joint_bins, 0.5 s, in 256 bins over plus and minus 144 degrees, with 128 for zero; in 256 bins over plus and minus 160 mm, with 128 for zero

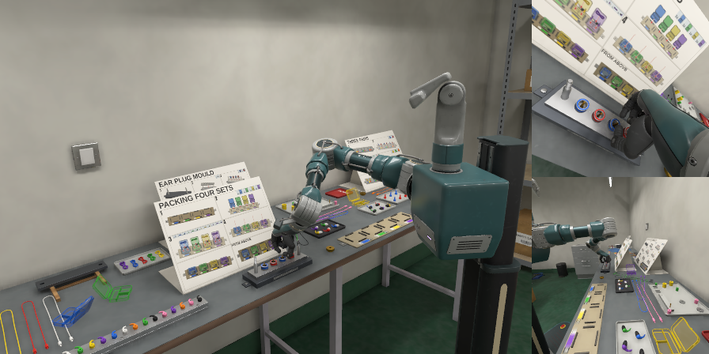R joints 101 47 -116 122 57 -97 131, 488 -200 51, 2 -3 -100, 58 -81 3, 7, tips 18 31 106, 18 62 108, 6 43 74, -10 41 65, -22 39 58. Torso joints 609. Base. Camera 542 991 668, -1 -96 -27, -100 2 -5

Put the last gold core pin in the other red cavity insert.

130 129 130 129 130 127 127 18 128 128 128 128 128 128 128 128 128 128 127 128 128 128 128 128 128 128 128
